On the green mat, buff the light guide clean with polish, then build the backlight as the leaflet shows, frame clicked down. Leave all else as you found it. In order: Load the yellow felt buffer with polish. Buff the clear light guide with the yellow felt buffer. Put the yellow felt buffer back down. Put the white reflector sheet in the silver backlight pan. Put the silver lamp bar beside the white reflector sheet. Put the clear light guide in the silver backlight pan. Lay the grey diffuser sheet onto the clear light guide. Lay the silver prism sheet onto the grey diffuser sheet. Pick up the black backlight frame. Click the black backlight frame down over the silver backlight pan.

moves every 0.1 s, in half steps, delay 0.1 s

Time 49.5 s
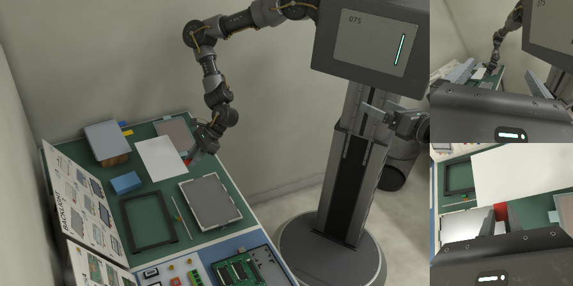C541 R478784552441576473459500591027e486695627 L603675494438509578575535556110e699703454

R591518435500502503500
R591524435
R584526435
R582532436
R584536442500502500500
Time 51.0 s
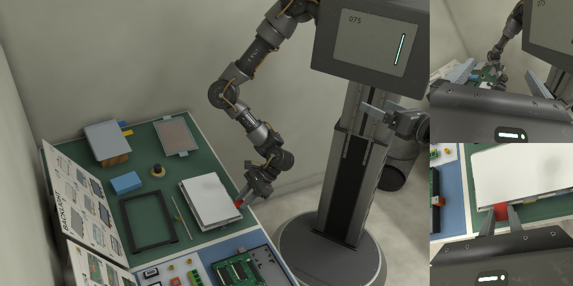C541 R520803521439575474461500592027e507724578 L603675495438509578575535556110e699703454

hold
hold
hold
hold
hold
R500504500
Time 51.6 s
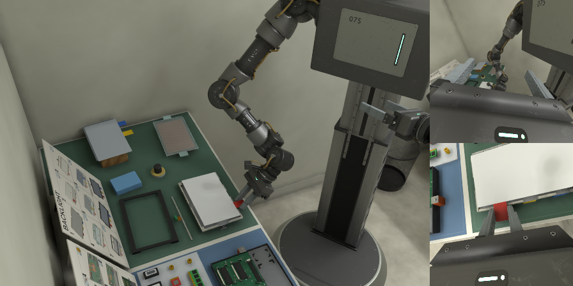C541 R520803521439575474461500592027e507724578 L603675494438509578575535556110e699703454

R500510500
R501512502
R501512502
R500510500500498497500
R500506500501500494500
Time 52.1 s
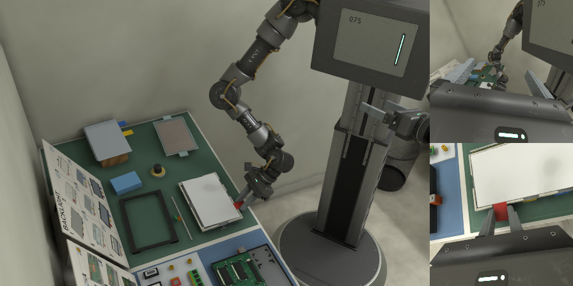C541 R520805521438574474461499592027e508725579 L603675494438509578575535556110e699703454

R498502501501500494500
R500500500501500494500
R500502500502500496513
hold
R500502500
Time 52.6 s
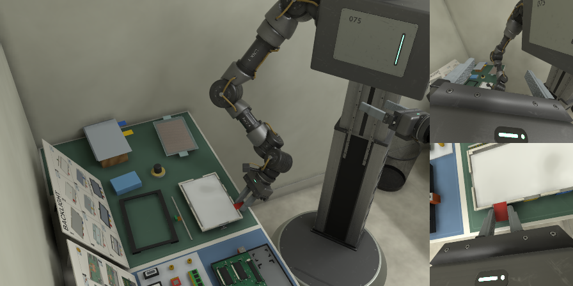C541 R520806521442577475460500592027e509727584 L603675495438509578575535556110e699703454

hold
hold
hold
hold
hold
R501492502
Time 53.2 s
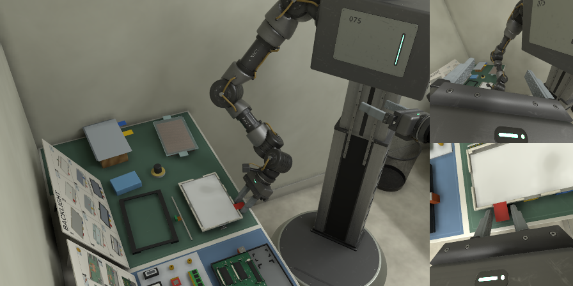C541 R520806521442577475460500592040e509727584 L603675494438509578575535556110e699703454

R501482502
R494464499
R486446498
R466426495
R448418491500500503500
